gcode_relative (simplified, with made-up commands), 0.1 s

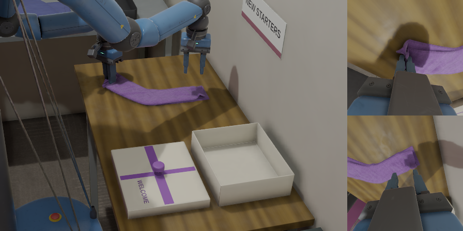R 567 39 905, 0 0 -100, 93 -37 0, 42. L 323 201 815, 4 -7 -100, 50 -86 8, 8. Base. Camera -110 -1507 1842, 31 77 -56, 94 -34 4

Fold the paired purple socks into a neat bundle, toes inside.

T2 G91 G1 X2.0 Y-3.8 Z-0.4 A0.0 B0.0 C0.0 S4.1
